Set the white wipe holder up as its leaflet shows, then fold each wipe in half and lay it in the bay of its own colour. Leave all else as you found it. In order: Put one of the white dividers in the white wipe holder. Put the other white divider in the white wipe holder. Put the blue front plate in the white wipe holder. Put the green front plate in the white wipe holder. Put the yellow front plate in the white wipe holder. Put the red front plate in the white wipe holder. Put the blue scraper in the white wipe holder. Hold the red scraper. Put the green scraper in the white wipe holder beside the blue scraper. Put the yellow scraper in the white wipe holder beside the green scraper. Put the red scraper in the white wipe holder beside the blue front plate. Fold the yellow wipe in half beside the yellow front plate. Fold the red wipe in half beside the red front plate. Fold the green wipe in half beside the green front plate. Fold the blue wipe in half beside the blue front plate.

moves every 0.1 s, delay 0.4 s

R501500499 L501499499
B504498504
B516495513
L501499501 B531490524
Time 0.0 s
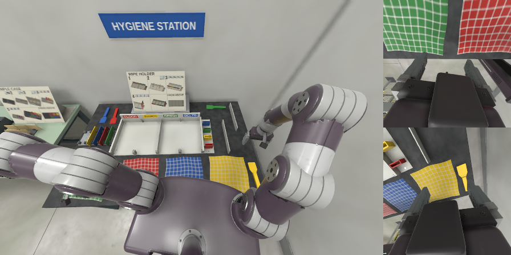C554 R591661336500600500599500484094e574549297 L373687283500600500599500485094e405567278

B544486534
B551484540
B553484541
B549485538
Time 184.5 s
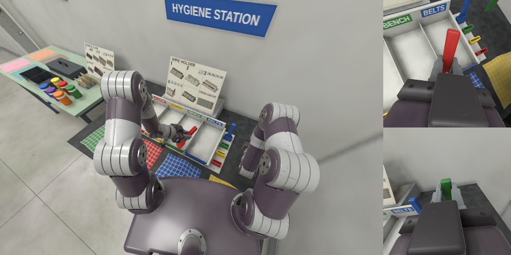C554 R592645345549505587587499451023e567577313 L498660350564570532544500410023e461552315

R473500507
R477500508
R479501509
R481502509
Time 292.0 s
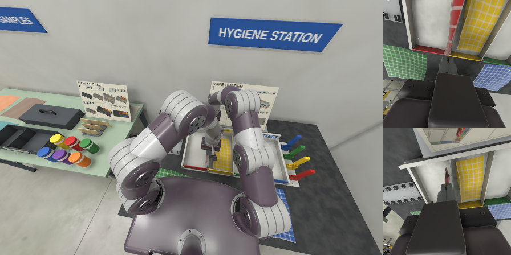C555 R534672376500600500599500485003e543572322 L527673327500600500599500485003e499558300

hold
hold
hold
R500504499 L500504499
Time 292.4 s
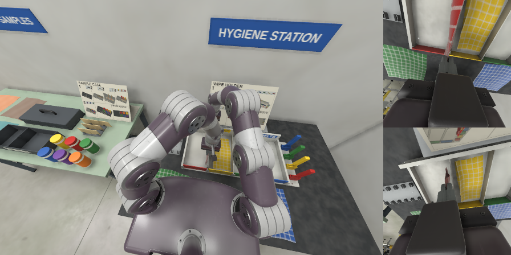C554 R534672376500600500599500485003e543572323 L527673328500600500599500485003e499558300

R500510499 L500510499
R501517499 L500518500
R501522500 L499522500
R500523500 L500522500
R499520500 L500519499
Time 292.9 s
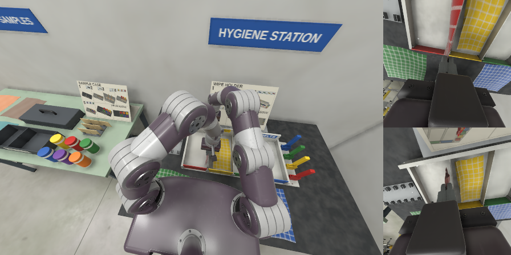C554 R534673376500600500599500485003e543572323 L527674328500600500599500485003e499558301

R499517499 L498517498
R498515498 L497515499
R494512499 L494513500
R491510500 L492510501
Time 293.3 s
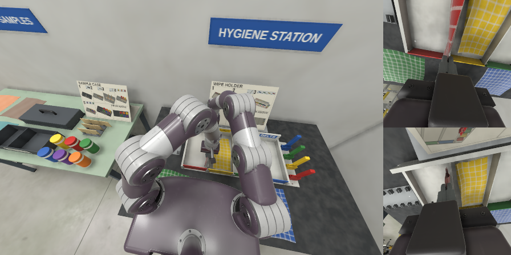C555 R535683376500600499599500485003e542578325 L527684328499600500599501485003e502564304

R490509501 L490509501
R489508501 L489508501
R488508500 L489508500
R489507501 L489508500
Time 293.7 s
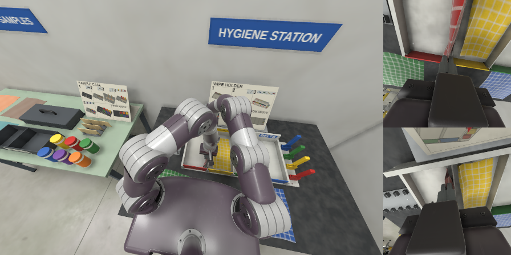C554 R534688377500600500599500485003e541583327 L526689328499600500599501485003e504569306

R489507501 L489508501
R489508501 L489508501
R490509501 L490508501
R490509500 L490508501
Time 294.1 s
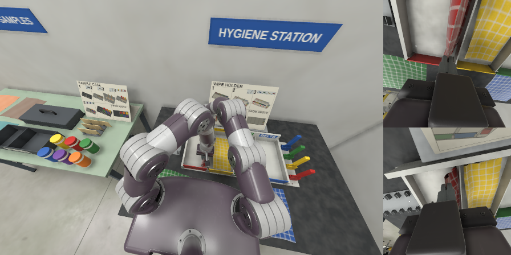C554 R529693377500600500599500485003e539587328 L521694328500600500599500485003e503571308

R490508500 L490509501
R490509501 L490509500
R490509501 L490509501
R490509500 L490509501
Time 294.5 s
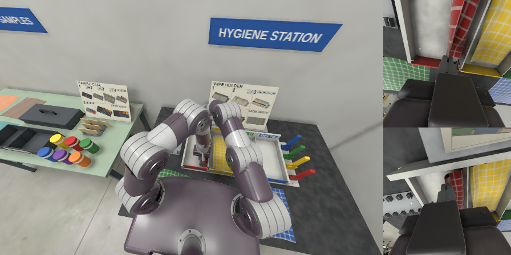C554 R525696378500600500599499485003e536591329 L517697329500600500599500485003e502574311

R491509500 L491509501
R491509500 L491509500
R491509501 L491509501
R491510501 L491509501
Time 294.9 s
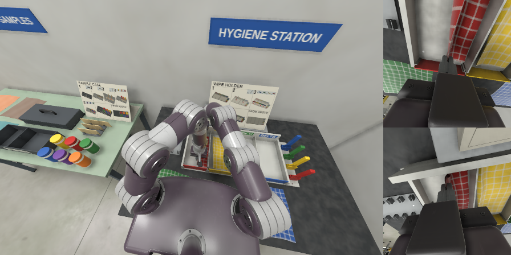C554 R521701379500600500599499485003e533596329 L513701330500600500599500485003e501577314

R491509501 L491510501
R491509500 L491510501
R492509500 L492509500
R493508500 L492508500
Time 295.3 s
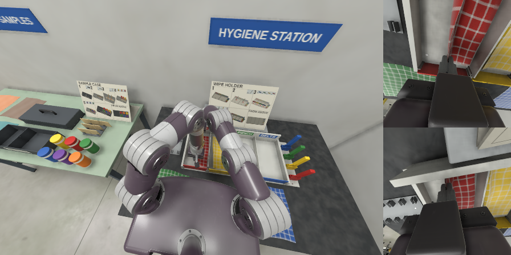C554 R516705379500600500599500485003e531601329 L509706331500600500599500485003e500580316

R493508500 L493508500
R493507500 L494507501500500499500
R495506500 L495506500
R497504500 L497504500
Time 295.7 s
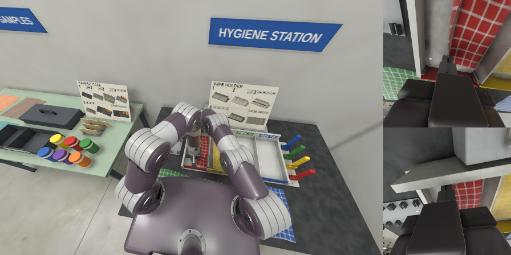C555 R513709380500600500599499485003e529607329 L505710331500600500599500485003e498584319

R498501500 L498501499
Le495503492
L500499499
hold
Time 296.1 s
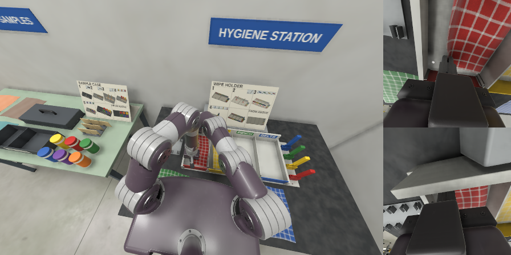C555 R510713380500600500599499485003e528612328 L502714331500600500599500485003e497587321

hold
R500499499500500500511 L500499499500500500511
hold
Re500503500 Le495502493
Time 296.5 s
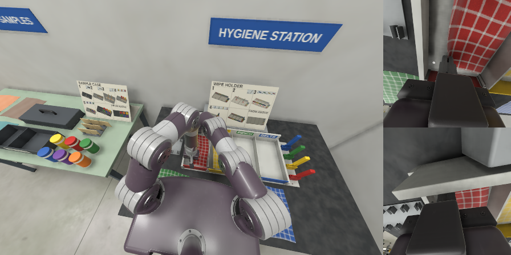C554 R510713380500600500599500485003e528613328 L502714332500600500599500485003e497587322

hold
hold
R500499499
R499499499 L499499500
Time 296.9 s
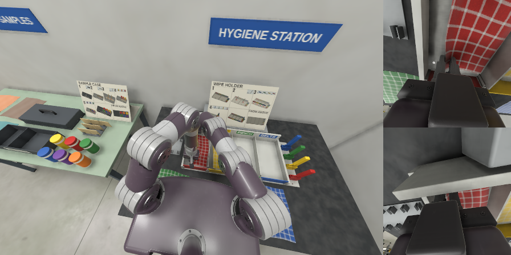C555 R510713380500600500599500485014e527613328 L502714331500600500599500485014e497587322

hold
R499498499 L498499499
R498498499 L498499499
R497498499 L498499500
R497499499 L497498500
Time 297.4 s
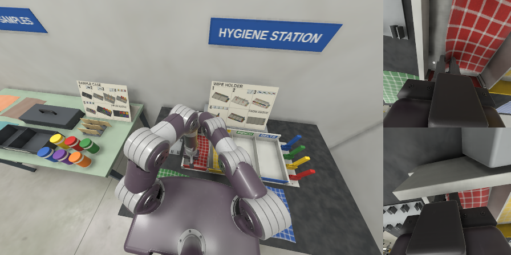C554 R510713380500600500599500485014e527613328 L502714332500600500599500485014e496587320

R497498500 L496497500
R497497500 L496497500
R497496500 L497497500
R498495500 L498496499
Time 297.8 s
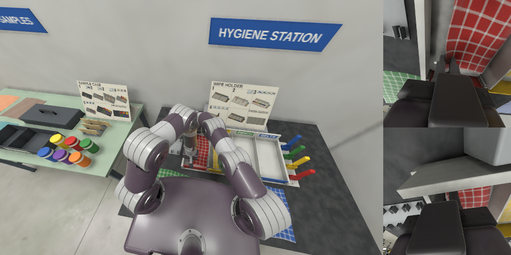C554 R509713380500600500599500485014e527614328 L501714332500600500599500485014e495587320

R498494499 L498494499
R499492499 L499492499
R500490498 L499490500
R500488499 L500488500
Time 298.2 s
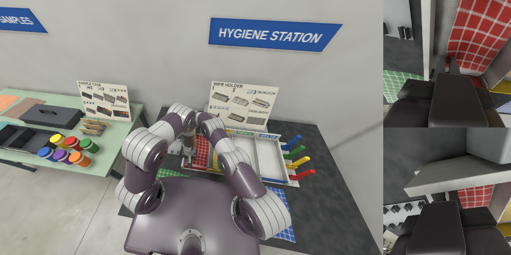C555 R507712381500600500599500485014e526614328 L499713332500600500599500485014e494586320

R500487499500501500503 L500487499500500500503
R500484499 L500483499
R501479499500500500511 L501479499500500501512
R503474498 L504474498
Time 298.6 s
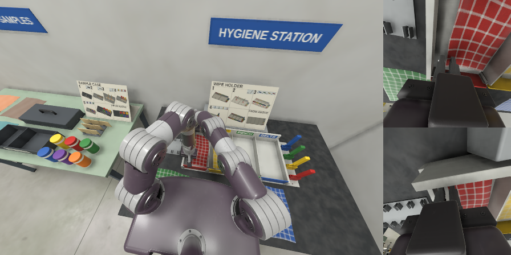C555 R507709381500600500599500485014e526611328 L499710332500600500599500485014e493584320

R507470497500500500516 L507470497500500500515
R511466496 L510466496
R513464496500500500508 L513465496500500500508
R512470497 L512470497
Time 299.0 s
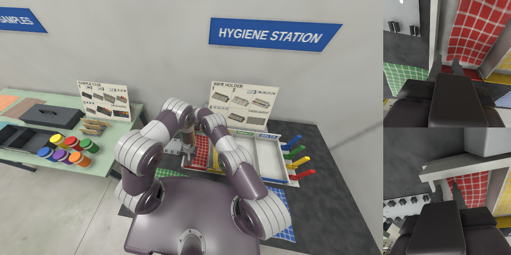C555 R507704381500600500599500484026e526605328 L499704332501600500599499485027e491577317

R509478498 L509478497
R505489498 L505488499
hold
R500499499
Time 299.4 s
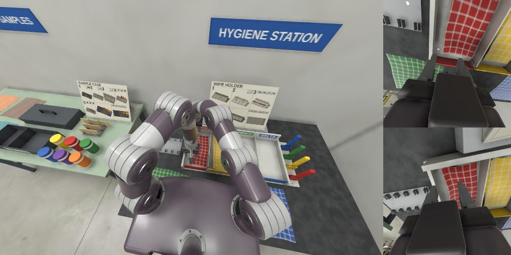C554 R510689380500600500599500484050e529591326 L503689331500600501599500485050e491566311

hold
hold
B493501500
B482503500
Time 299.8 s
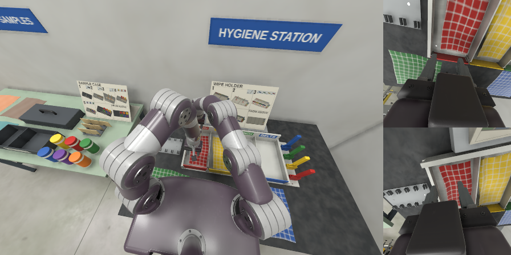C554 R513684380500600500599500484050e530586326 L505684331500600501599500485050e490562308

B469504500
B457506500
B447507500
B440508500
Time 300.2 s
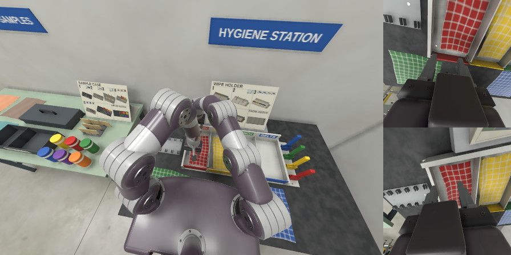C555 R512684379500600500599500484050e530586324 L505684331500600500599500485050e490562307

B436509501
B435509501
B438509500
B442508500
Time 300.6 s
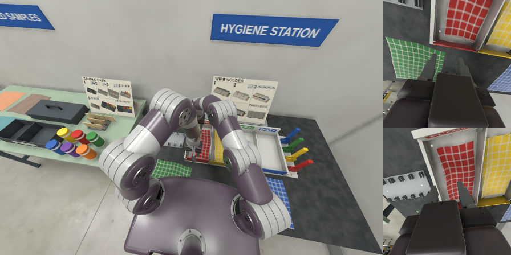C555 R512684379500600500599500484050e530586324 L505684330500600500599500485050e490561306

B449507500
B459505500
B470504500
B484502500
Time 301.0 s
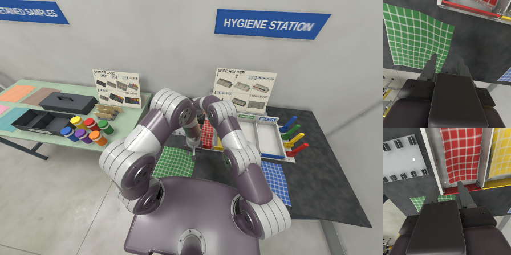C554 R513684380500600500599500484050e530587326 L505684331500600500599500485050e490562308

B493503505
B494507519
B488513537
B482518552
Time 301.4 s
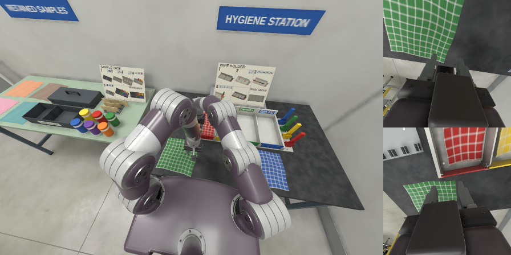C554 R513683381500600500599500484050e530587326 L505683332500600501599500485050e490562308

B479521559
B480521557
B484517547
B490511530
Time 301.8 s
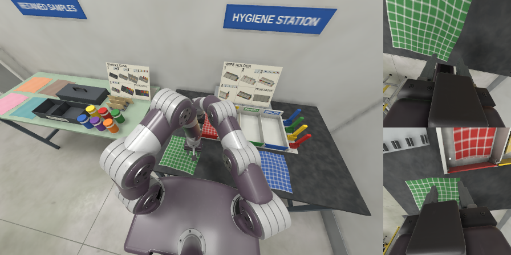C555 R512684379500600500599500484050e526587324 L504684331500600500599500485050e486562306

hold
hold
hold
hold
